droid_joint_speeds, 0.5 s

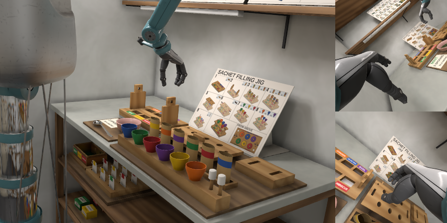R joints -23 105 -25 129 16 -53 127, 314 -467 238, 5 4 -100, 74 -68 1, 42, tips 15 18 125, 21 75 126, 4 75 125. L joints 16 30 -26 97 80 -43 -51, 465 101 237, 27 -44 -86, -45 73 -52, 96, tips 15 12 123, 21 -106 124, 4 -106 125. Torso joints 529. Base. Camera -1029 -821 495, 93 25 -26, 28 -96 7

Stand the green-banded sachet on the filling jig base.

[0.33, 0.11, -1.13, -0.18, -1.06, 0.34, 0.82, 0.56, 0.000, 0.000, 0.000, 0.000, 0.000, 0.000, 0.000, 0.000, 0.000, 0.00, 0.00, 0.00, 0.00, 0.00, 0.00, 0.00, 0.00, 0.000, 0.000, 0.000, 0.000, 0.000, 0.000, 0.000, 0.000, 0.000, 0.000, 0.000, 0.000, 0.000]
